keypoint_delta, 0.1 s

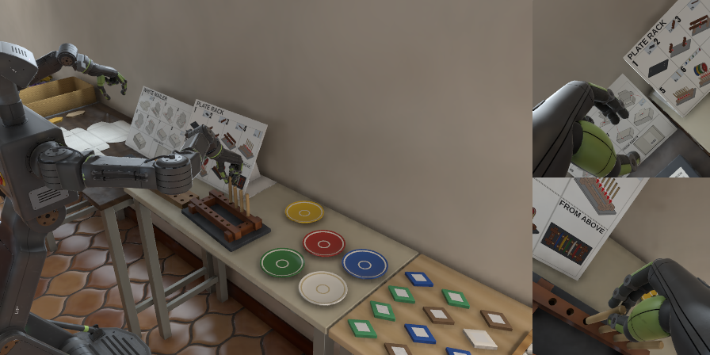R -155 843 1487, 0 100 -1, 77 1 64, 4, tips 16 37 125, 24 56 125, 6 56 126, -10 41 61, -22 40 55. L -609 652 1844, 16 98 8, -86 18 -48, 44, tips 15 -17 124, 24 -76 126, 6 -76 125, -10 -40 66, -22 -39 59. Base. Camera 998, -2 49 87, 100 3 0

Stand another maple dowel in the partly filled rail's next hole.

R500508500504500504497500498t500506499i499497499m500495498r500500500l501499501 L500500500496501498503499502t500500500i500500499m500500500r500500500l501500500 B500500500
